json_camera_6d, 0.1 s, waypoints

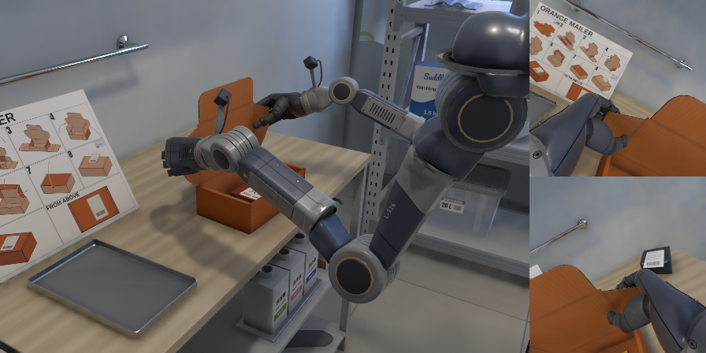R -28 -139 1327, -79 59 -17, -45 -38 81, 27, tips 15 26 124, 21 68 125, 4 68 125, -13 69 122, -28 71 109. L -161 -53 1141, 2 5 100, 100 2 -2, 28, tips 15 -26 125, 21 -68 125, 4 -68 125, -13 -69 122, -28 -71 109. Base. Camera 1372, 2 -90 -43
{"right": {"position": [-0.028, -0.139, 1.327], "rotation": [-0.418, -0.710, -0.567, -0.454, -0.377, 0.807], "gripper": 0.027, "thumb": [0.015, 0.026, 0.124], "index": [0.021, 0.068, 0.125], "middle": [0.004, 0.068, 0.125], "ring": [-0.013, 0.069, 0.122], "little": [-0.028, 0.071, 0.109]}, "left": {"position": [-0.161, -0.053, 1.141], "rotation": [0.020, -0.998, 0.054, 1.000, 0.018, -0.023], "gripper": 0.028, "thumb": [0.015, -0.026, 0.125], "index": [0.021, -0.068, 0.125], "middle": [0.004, -0.068, 0.125], "ring": [-0.013, -0.069, 0.122], "little": [-0.028, -0.071, 0.109]}, "base": [0.000, 0.000, 0.000]}

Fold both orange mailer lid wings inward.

{"right": {"position": [-0.028, -0.139, 1.327], "rotation": [-0.430, -0.722, -0.542, -0.399, -0.386, 0.831], "gripper": 0.020, "thumb": [0.015, 0.031, 0.124], "index": [0.021, 0.063, 0.125], "middle": [0.004, 0.063, 0.125], "ring": [-0.013, 0.063, 0.122], "little": [-0.028, 0.066, 0.109]}, "left": {"position": [-0.159, -0.054, 1.142], "rotation": [-0.006, -0.999, 0.054, 1.000, -0.005, 0.024], "gripper": 0.021, "thumb": [0.015, -0.032, 0.125], "index": [0.021, -0.065, 0.125], "middle": [0.004, -0.063, 0.125], "ring": [-0.013, -0.063, 0.122], "little": [-0.027, -0.070, 0.109]}, "base": [0.000, 0.000, 0.000]}
